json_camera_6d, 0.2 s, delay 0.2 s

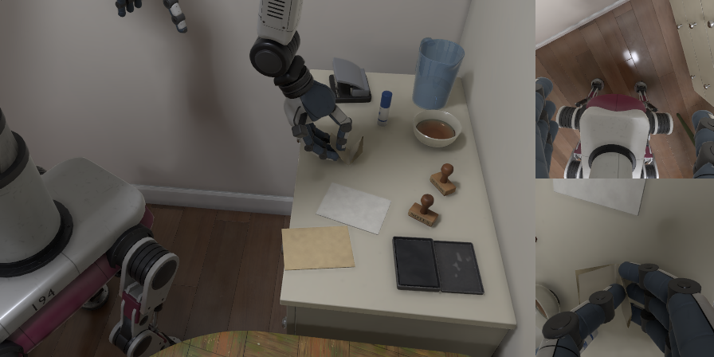R 131 -65 974, 51 65 56, -85 27 46, 0, tips 0 -8 145, 23 4 146, 0 9 148, -23 4 146. L -233 -336 1031, 2 70 72, 81 41 -43, 126, tips 0 76 145, 23 -74 147, 0 -74 147, -23 -74 147. Camera 694, -3 -70 -72
{"right": {"position": [0.131, -0.065, 0.974], "rotation": [-0.149, 0.709, -0.690, -0.848, 0.267, 0.457], "gripper": 0.000, "thumb": [0.000, -0.008, 0.145], "index": [0.023, 0.004, 0.146], "middle": [0.000, 0.009, 0.148], "ring": [-0.023, 0.004, 0.146]}, "left": {"position": [-0.233, -0.336, 1.031], "rotation": [0.592, -0.588, 0.550, 0.805, 0.412, -0.427], "gripper": 0.126, "thumb": [0.000, 0.076, 0.145], "index": [0.023, -0.074, 0.147], "middle": [0.000, -0.074, 0.147], "ring": [-0.023, -0.074, 0.147]}}

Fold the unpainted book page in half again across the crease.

{"right": {"position": [0.123, -0.071, 0.970], "rotation": [-0.149, 0.714, -0.684, -0.871, 0.234, 0.433], "gripper": 0.021, "thumb": [0.000, -0.022, 0.145], "index": [0.023, 0.020, 0.147], "middle": [0.000, 0.021, 0.146], "ring": [-0.023, 0.021, 0.146]}, "left": {"position": [-0.233, -0.336, 1.031], "rotation": [0.592, -0.588, 0.550, 0.805, 0.412, -0.427], "gripper": 0.126, "thumb": [0.000, 0.076, 0.145], "index": [0.023, -0.074, 0.147], "middle": [0.000, -0.074, 0.147], "ring": [-0.023, -0.074, 0.147]}}
